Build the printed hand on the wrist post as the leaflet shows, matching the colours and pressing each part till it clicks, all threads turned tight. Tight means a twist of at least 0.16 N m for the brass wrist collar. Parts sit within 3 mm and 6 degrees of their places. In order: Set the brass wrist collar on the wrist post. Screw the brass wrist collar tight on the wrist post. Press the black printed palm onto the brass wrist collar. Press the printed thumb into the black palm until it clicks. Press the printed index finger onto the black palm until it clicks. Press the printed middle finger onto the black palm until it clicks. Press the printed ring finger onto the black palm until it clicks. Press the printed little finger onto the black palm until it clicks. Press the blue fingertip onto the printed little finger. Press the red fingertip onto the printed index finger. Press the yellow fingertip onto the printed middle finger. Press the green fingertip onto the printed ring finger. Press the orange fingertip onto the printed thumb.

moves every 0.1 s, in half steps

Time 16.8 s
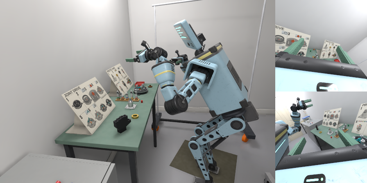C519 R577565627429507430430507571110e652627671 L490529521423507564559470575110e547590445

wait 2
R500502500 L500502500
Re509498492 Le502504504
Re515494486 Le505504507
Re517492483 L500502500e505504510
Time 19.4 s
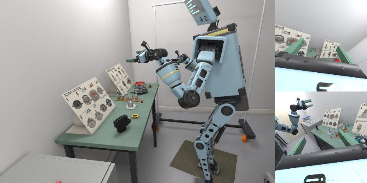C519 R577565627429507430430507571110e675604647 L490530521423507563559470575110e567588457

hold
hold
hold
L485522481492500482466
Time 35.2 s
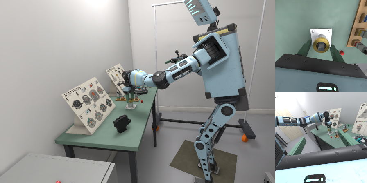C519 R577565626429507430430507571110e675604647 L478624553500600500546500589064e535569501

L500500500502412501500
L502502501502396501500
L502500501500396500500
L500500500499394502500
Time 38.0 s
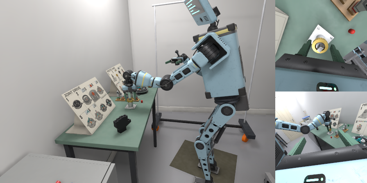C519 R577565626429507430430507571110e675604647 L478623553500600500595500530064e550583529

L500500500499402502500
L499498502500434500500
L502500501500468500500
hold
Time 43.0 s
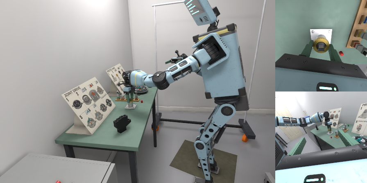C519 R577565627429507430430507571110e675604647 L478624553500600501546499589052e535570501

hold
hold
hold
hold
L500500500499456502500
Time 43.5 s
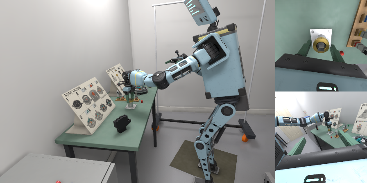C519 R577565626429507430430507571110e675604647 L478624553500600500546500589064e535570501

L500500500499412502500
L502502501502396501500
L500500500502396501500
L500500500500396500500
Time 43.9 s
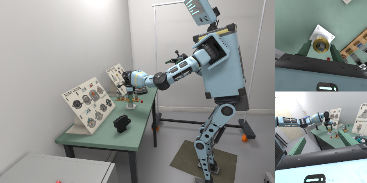C519 R577565627429507430430507571110e675604647 L478624553500600500476500597064e536572503

L501500498500394500500
L502502501499396502500
L500500500500396503500
L502500501500396503500
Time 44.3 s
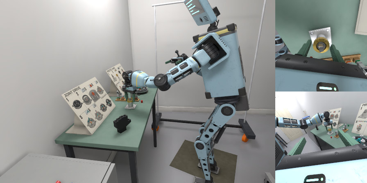C519 R577565627429507430430507571110e675604647 L478624553500600500414499551064e538575505

L500500500500394500500
L500500500500394500500
L502502501500396500500
L502502501499396502500
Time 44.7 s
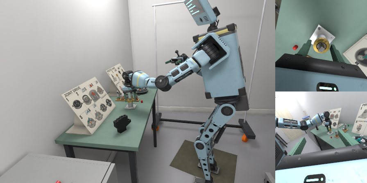C519 R577565627429507430430507571110e675604647 L478624553500600500404500474064e540578508

L502500501499396502500
L500500500500396503500
L500500500500396503500
L502500501500396500500
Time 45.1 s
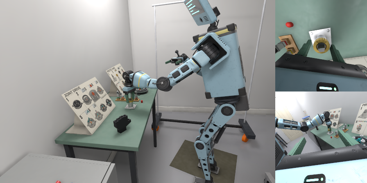C519 R577565626429507430430507571110e675604647 L478624553499600500451500413064e543581512

L502500501500396500500
L500500500500396503500
L500500500500394503500
L500500500500394500500
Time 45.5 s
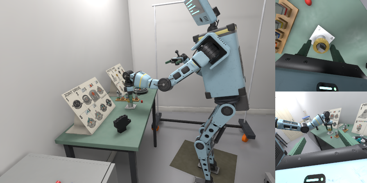C519 R577565626429507430430507571110e675604647 L478624553499600500528501404064e545582517

L502500501500396500500
L500500503499396502500
L499500502499396502500
L500500500500396503500
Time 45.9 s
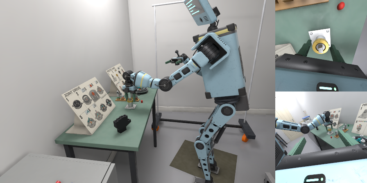C519 R577565627429507430430507571110e675604647 L478624553500600500588500453064e548583524

L500500500500396503500
L502500501499396502500
L499498502499396502500e507494522
L499498502499396502500
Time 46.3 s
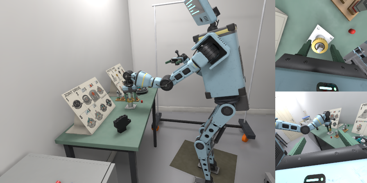C519 R577565627429507430430507571110e675604647 L478624553500600500595500530064e550583529

L500498500500402500500
L502502501500434500500
L502502501499468502500
hold
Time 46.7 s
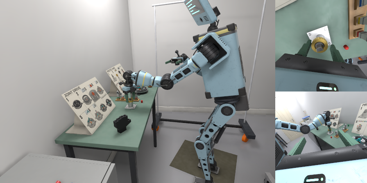C519 R577565627429507430430507571110e675604647 L478624553500600500568500573064e551582533

L500500500500498500500
hold
L498500499500500500460
L500500500500502500460
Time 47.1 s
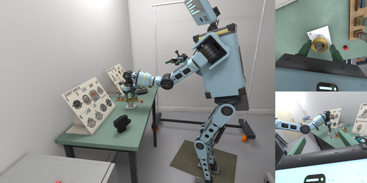C519 R577565626429507430430507571110e675604647 L478624553500600500567500574056e551582533

L500500500500502500460
L506500505501500498460
L506500505500500500490
L506500505500502500490
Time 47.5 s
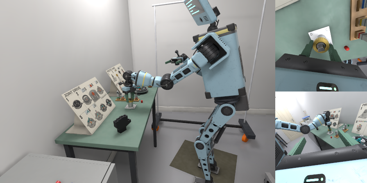C519 R576565626429507430430507571110e675604647 L477624552499600500567501574051e551582532

L506500505501502498490
hold
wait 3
L506500505501544498500
L506500505501586498500
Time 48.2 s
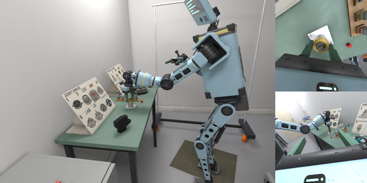C519 R576565626429507430430507571110e675604647 L477624552499600500582501558051e551582532

L506500505500602497500
L506500505500606497500
L505500504500606497500
L505500504501606496500e487500470
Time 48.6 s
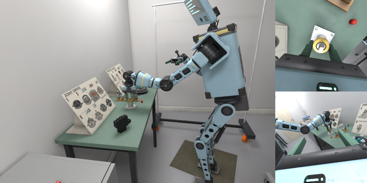C519 R577565626429507430430507571110e675604647 L477624552498600500599502484051e549583526

L505500504501606496500
L505500504500604494500
L505502504498604496500
L503502503500606497500
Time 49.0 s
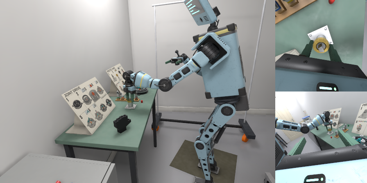C519 R577565626429507430430507571110e675604647 L477624553499600500558501419051e547583520

L503502503500606497500
L503502503498604496500
L503502503497602497500
L503502503498604499500
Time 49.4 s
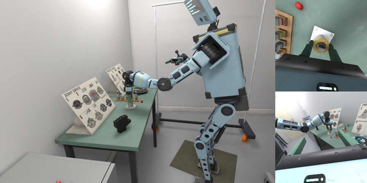C519 R577565626429507430430507571110e675604647 L478624553499600501484501401050e544582515

L503502503498604499500
L503502503498604499500
L503502503498606499500
L502502501498604499500
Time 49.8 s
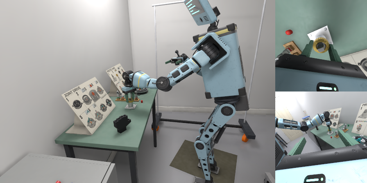C519 R577565626429507430430507571110e675604647 L478624553499600501419500442050e542580511

L502502501498604499500
L502502501498604499500
L502502501498604499500
L502502501500604497500
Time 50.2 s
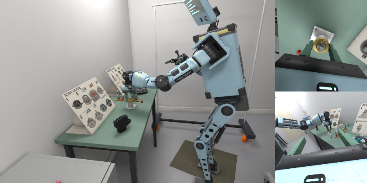C519 R577565626429507430430507571110e675604647 L478624553499600500401499516050e540577507

L502502501500602497500
L502502501500602497500
L503502500497604497500
L503502500497604497500
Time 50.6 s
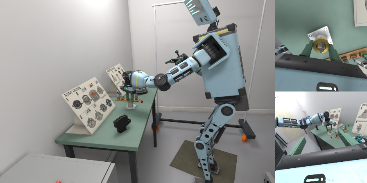C519 R577565626429507430430507571110e675604647 L478624553499600501441499581050e538574504

L503502500498602496500
L503502500497604497500
L503502500497602497500
L501502498497596497500
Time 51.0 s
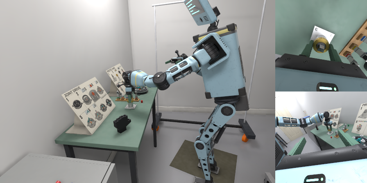C519 R577565626429507430430507571110e675604647 L478624553500600501514499599050e536571502

L501502498498566499500
L501502498498532499514
hold
L501500498499502502500
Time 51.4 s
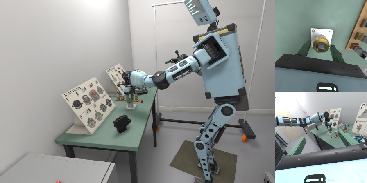C519 R577565627429507430430507571110e675604647 L478625553500600500537500593064e535570501

hold
L500500500500494500500
L500500500500462500500
L499500502500428500500
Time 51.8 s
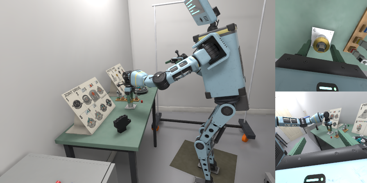C519 R577565626429507430430507571110e675604647 L478624553500600500518500598064e535571501

L499500502500414500500
L500500500500410500500
L501502498499410502500
L501502498499410502500
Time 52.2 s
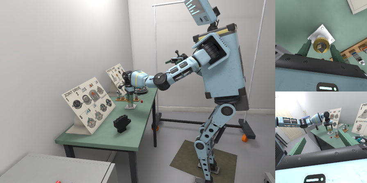C519 R577565626429507430430507571110e675604647 L478625553500600500453500588064e537573503

L502500501502410501500
L500500500502412501500
L500502500499412502500
L500500500499416502500
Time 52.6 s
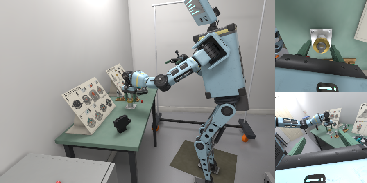C519 R577565626429507430430507571110e675604647 L478624553500600500408500539064e538575505

L500500500500442500500
L502500501500472500500
hold
L500500500
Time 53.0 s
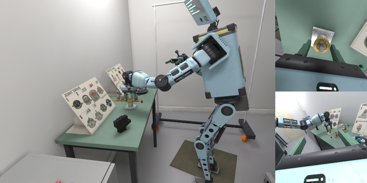C519 R577565626429507430430507571110e675604647 L478624553500600500402500520064e539576506

hold
L500500500500500500460
L500500500500500500460
L500500500500500500460
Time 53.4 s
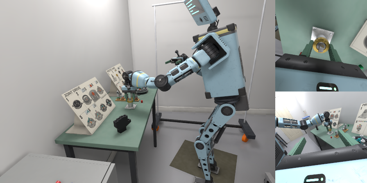C519 R576565627429507430430507571110e675604647 L478624553499600500402499520050e539576506

L503500500500500500490
L503500500500520500490
L503500500501554498490
L503500500500578497500
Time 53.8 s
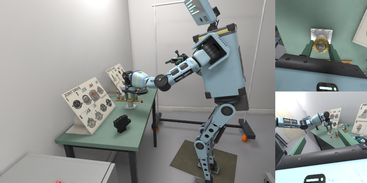C519 R577565627429507430430507571110e675604647 L478624553499600500410499544050e539576506

L503500500498586499500
L503500500498570499500
L503500500498542499500
L503500500498520499500
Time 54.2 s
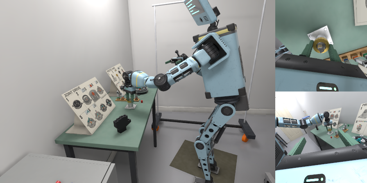C519 R577565626429507430430507571110e675604647 L478624553499600501436499577050e538574504

hold
hold
L501500498498514499500
L501500498498524499500
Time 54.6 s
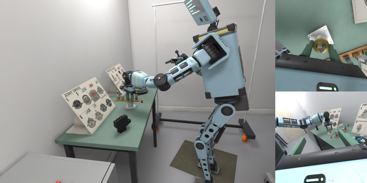C519 R577565626429507430430507571110e675604647 L478624553499600501442499581050e537574503

L501500498498518499500
hold
hold
L503500500498508499515
hold
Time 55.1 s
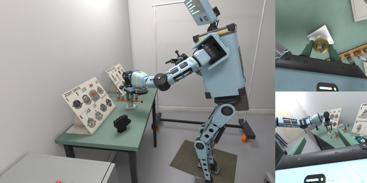C519 R577565627429507430430507571110e675604647 L478624553499600500444499583051e537574503

hold
hold
hold
L498500499500500500500
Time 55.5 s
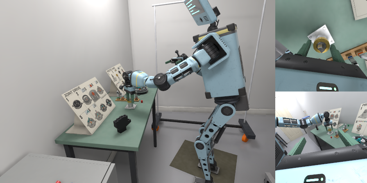C519 R577565627429507430430507571110e675604647 L478624553500600500446500584065e537573503

hold
L500500500
hold
L500496500
L500474500
L498450493499500502500
